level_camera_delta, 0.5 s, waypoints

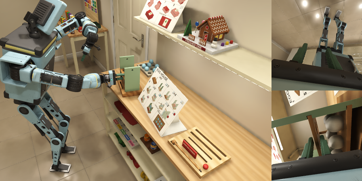R -80 862 1405, 97 -1 24, 1 100 1, 20. L -424 774 1543, -47 88 4, -1 4 -100, 53. Base. Camera 999, 1 58 81, 100 -1 0

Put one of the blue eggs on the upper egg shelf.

R438491425500499502499 L586527587499498474500 B500500500
